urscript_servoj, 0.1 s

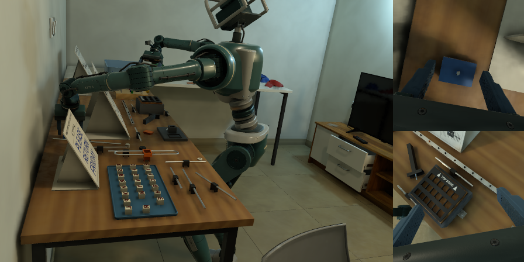R joints 96 36 -99 45 136 -86 -85, 606 -243 213, -2 64 -77, 100 3 1, 110. L joints 76 64 -93 66 107 -61 -53, 535 459 32, 23 -26 -94, -75 -66 0, 68. Torso joints 351. Base. Camera -417 1517 509, 34 -89 -30, -91 -39 11
servoj([1.6786, 0.6354, -1.7218, 0.7816, 2.3795, -1.4990, -1.4918]) # right
rq_move(0) # right
servoj([1.3334, 1.1209, -1.6158, 1.1457, 1.8735, -1.0628, -0.9311]) # left
rq_move(98) # left
set_torso([0.351])
set_base([0.000, 0.000, 0.0000])

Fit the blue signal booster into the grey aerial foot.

servoj([1.3187, 1.1149, -1.6139, 1.1367, 1.8759, -1.0499, -0.9392]) # left
set_base([0.000, 0.000, 0.0001])
